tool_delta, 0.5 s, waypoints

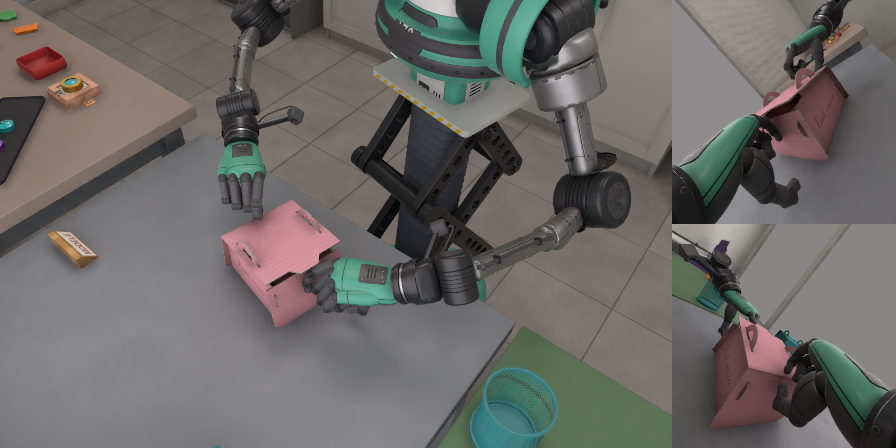R -134 674 633, 9 81 -59, 12 -59 -80, 6, tips 18 33 106, 17 64 109, 6 43 75, -10 40 66, -22 39 60. L -12 722 505, -46 88 9, 87 47 -17, 42, tips 15 -8 118, 15 -85 118, 6 -44 74, -10 -40 66, -22 -39 60. Base. Camera 762, 0 73 68, 100 0 0

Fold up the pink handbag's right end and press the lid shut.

R501501503501500500497t500500500i500493499m500500500r500500500l500500500 L495503497500500500501t500500500i501499500m500500501r500500500l501500500 B500500500
